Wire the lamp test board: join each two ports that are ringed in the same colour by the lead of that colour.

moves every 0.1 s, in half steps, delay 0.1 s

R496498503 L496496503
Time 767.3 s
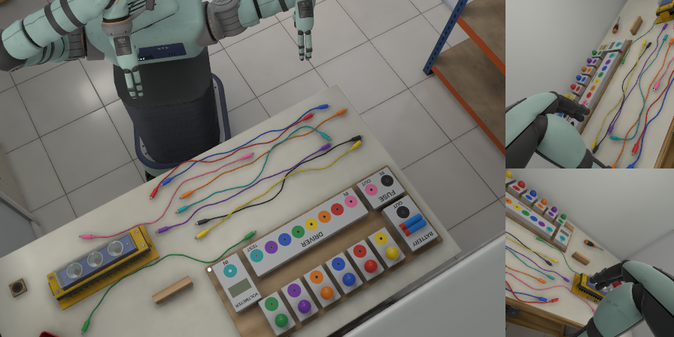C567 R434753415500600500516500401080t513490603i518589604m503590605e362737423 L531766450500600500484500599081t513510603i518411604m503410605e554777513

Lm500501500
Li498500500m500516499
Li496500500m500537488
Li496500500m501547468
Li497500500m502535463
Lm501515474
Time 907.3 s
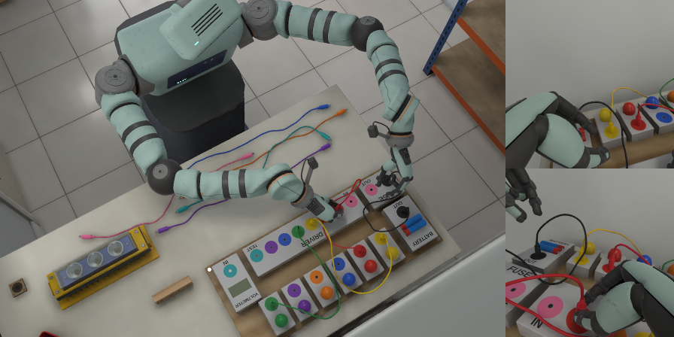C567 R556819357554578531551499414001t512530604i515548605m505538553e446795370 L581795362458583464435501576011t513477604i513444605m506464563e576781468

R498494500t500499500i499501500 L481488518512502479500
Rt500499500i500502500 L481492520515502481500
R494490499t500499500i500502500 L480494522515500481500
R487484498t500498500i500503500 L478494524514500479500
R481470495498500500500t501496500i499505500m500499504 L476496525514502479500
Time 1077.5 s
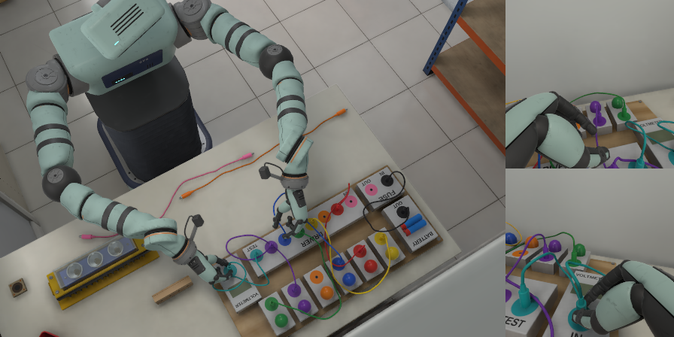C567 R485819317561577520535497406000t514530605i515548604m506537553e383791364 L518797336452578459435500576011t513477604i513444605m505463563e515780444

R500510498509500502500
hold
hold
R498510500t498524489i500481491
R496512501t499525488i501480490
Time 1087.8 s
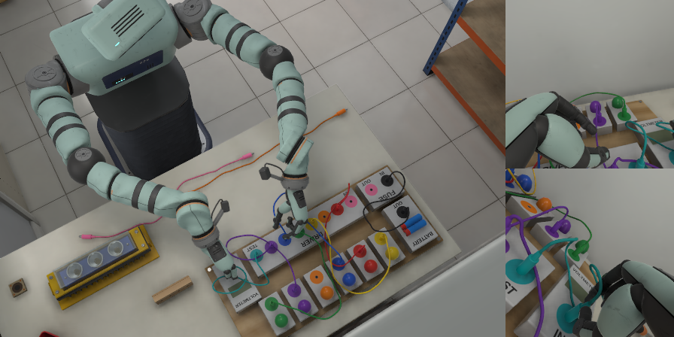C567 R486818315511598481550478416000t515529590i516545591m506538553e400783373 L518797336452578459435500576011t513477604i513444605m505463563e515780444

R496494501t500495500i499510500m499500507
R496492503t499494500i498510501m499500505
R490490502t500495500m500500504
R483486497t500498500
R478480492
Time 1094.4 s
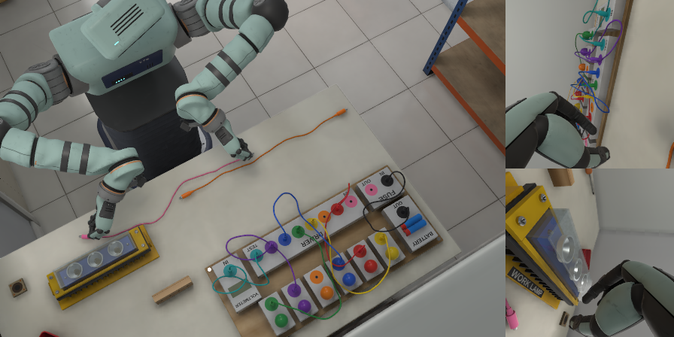C567 R399806339430571491508495400010t513523605i513555606m505537563e358750376 L496804393558579518459510591011t513477604i513444605m505463563e510750460

R464548515499512516500 L483554538517504472500
R478546512499510514500 L487556527514502477500
R487534506499506508500 L493542516509500484500
R494520503501502504500 L495524507506500491500
R499508504500502502500 L496510503
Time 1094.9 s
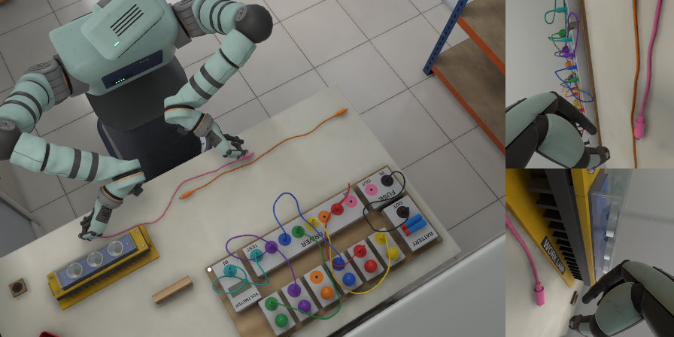C567 R391817342421562496500494400010t513523605i513555606m505537563e362751375 L493817400574562525463507593011t513477604i513444605m505463563e501748451

hold
hold
hold
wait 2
R502496502
L500496500
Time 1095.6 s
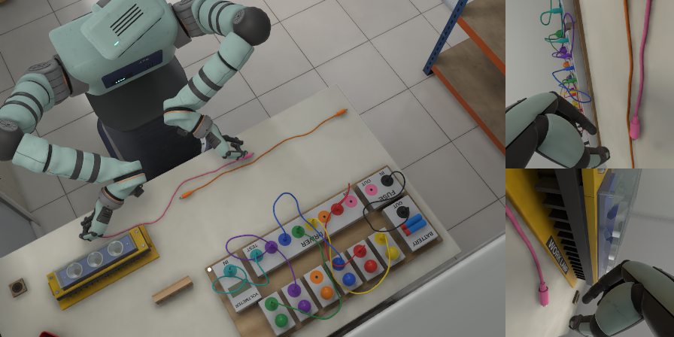C567 R392818342421561497499494400010t513523605i513555606m505537563e363751375 L493818400575561526463506593011t513477604i513444605m505463563e500749449

hold
R500496502
hold
hold
R498506502499500496500 L501506504500506500500
R498518502499500494500 L501516506500512500500
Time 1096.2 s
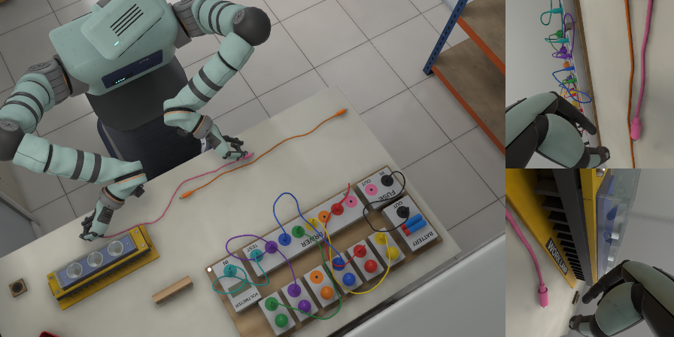C567 R392818342421561497499494400010t513523605i513555606m505537563e364751375 L493818400575561526463506593011t513477604i513444605m505463563e500749449

R498528500501502492500 L499530506498518500500
R498536500500502490500 L499538508498522502500
R498536500e501530482 L499536506500514502500
R498530502e507528484 L499530504500506500500
R498522502e506520489 L498524502
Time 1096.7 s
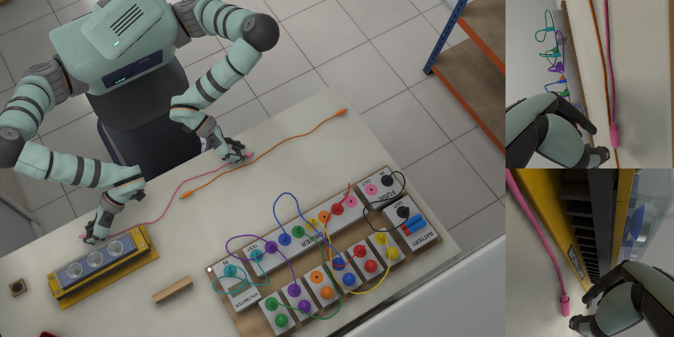C567 R392827342425566497498494400010t513523605i513555606m505537563e363756371 L493827400577562514477506597011t513477604i513444605m505463563e505755448

R498516502 L498518502
R501508504 L501510504
R501504504 L501504504
Rt501500500
Lt501501500
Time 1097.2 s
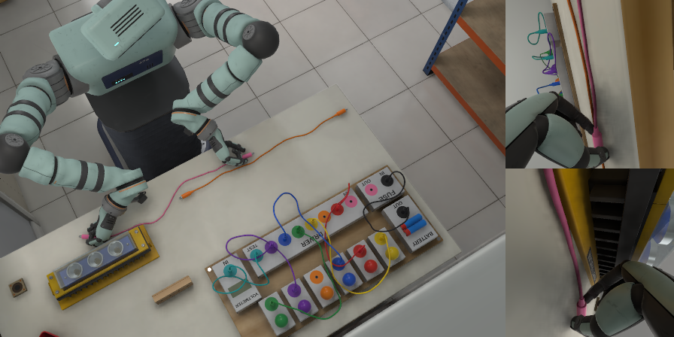C567 R392832342425566497498494400009t511524605i513555606m505537563e364759370 L493832401577562513478506597010t512476604i513444605m505463563e505758446

Rt502504500i500496500 Lt501498500i500502500
Rt502506500i500494500 Lt501496500i500504500
Ri500494500 Li500504500
Rt502506500i501493500 Lt501496500i500504500
Rt502506500i501493500 Lt501496500i500504500
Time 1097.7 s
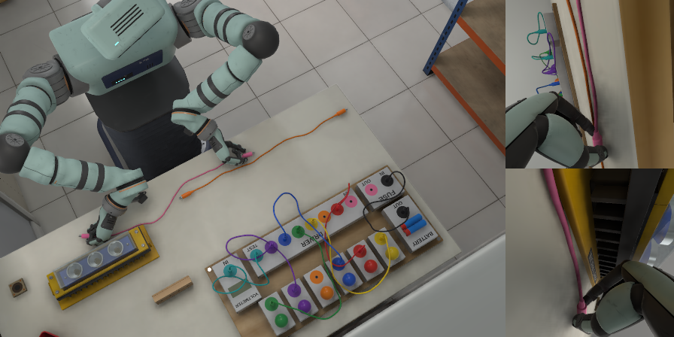C567 R392832342425566497498494400005t511526605i513552606m505537563e364759370 L493832401577562514478506597007t511474604i513447605m505463563e505758446

Rt502504499i501494498 Lt501496500i500504500
Rt503512495i503486494m500500498 Lt501497500
Rt504520492i504479490m500500497 Lt502493498i501507498m500500499
Rt504522491i504477489 Lt503486495i503514494m500500497
Rm500500497 Lt502489496i502511496
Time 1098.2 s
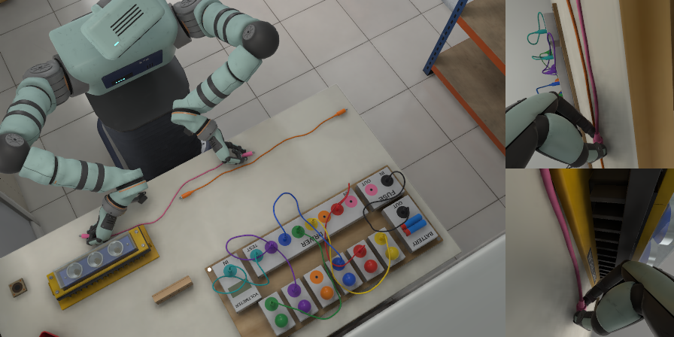C567 R392832342425566497498494400000t512530604i514549606m505537561e364759370 L493832401577562513478506597002t511471605i513450606m505463563e505758446

Lt502492497i501508497m500500497
Rm500500497 Lt502490496i501510496m500500497
Lt502492497i501508497
Lm500500497
Ri504477489m500500498
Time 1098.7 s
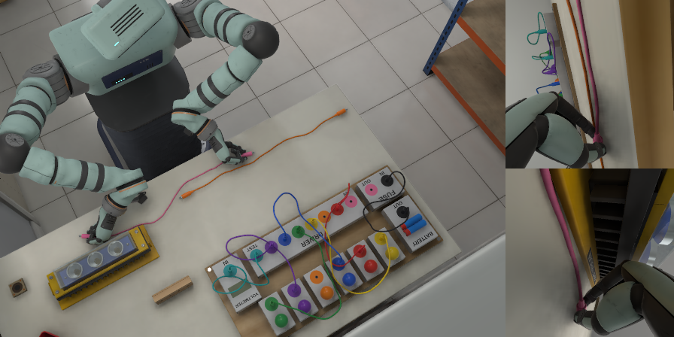C567 R392832342425566497498494400000t511530604i514549606m505537557e364759370 L493832401577562513478506597001t512471604i513451605m505463558e505758446

R498498502t503519492i504478490m500500498 Lt502492498i501507498m500500498
R501488504501500496500t503517493i503480491m500500498 L498486500498498502500t502493498i501506498m500500498
R501474506502498491500t503515494i503482492m500500498 L496472499497498507500t502494498i501505498m500500498
R505452507504496487500t502510497i501487495m500500498 L491450498494496513500m500500498
R508434511503494481500t503505499i497492497m500501498 L487434498491494520500t501495499
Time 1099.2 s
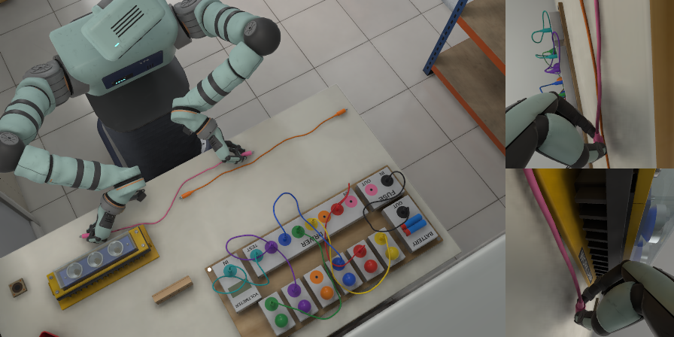C567 R392828342428570497499495400000t510531604i520547606m505537554e362758371 L492828400575565514477507597002t512471604i513451605m505463555e506757448

R510426512504494477500t505505499m500501500 L485424495488492525500i500504499
R514424512506492475500t506508498 L484422493487492527500
R516426511507492470500t503511497i501491497 L484426491485492529500m500500501
R517432513506492468500t502512496i502490496 L482432489485490531500
R517438515506490468500t501513496i502489496m500500499 L482438489485490531500t500496499
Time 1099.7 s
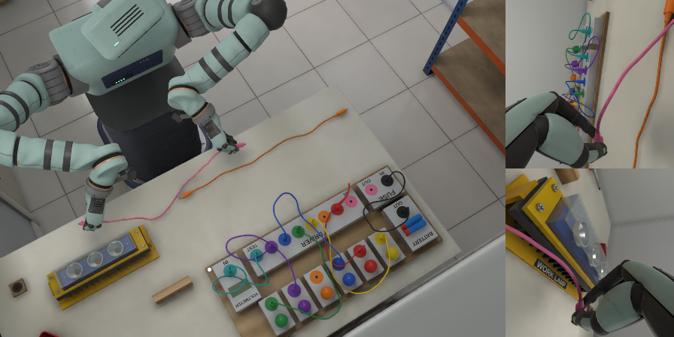C567 R397809345448586497506500400002t513528605i513548606m505538554e347752376 L488809397555583510467511594002t512471604i513450605m505463554e510749460

R517442513506490468500t501511497i502490497 L482444491485492531500
R517448513506492468500t501507498i501494498 L482450491485492531500
R517454515507492470500i501493498m500500501 L482456491485490529500
R519458515506490468500m500499502 L482460491485490529500
R519462513508490468500t500507498 L482464491485490531500
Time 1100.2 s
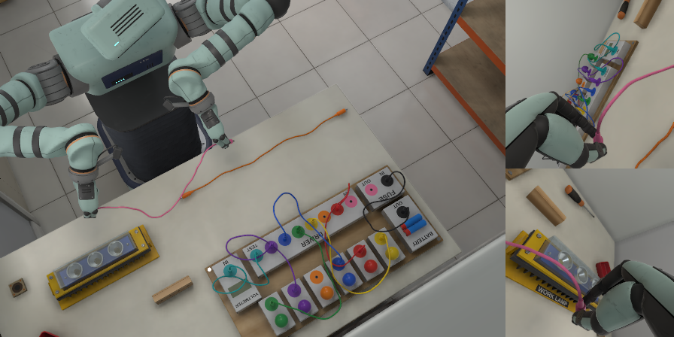C567 R402797348474596499514503401002t513529605i514549606m505538553e335753379 L482797394530595502456512589002t512471604i513450605m505463555e512747467

R517468513508492468500 L482466491485492531500
R517472515506492468500m500500501 L482470491487492531500
R519474515506490468500 L482474491485490531500
R519474515506490468500 L480476491485490531500
R517478515508492468500i501492497 L480480491485492531500
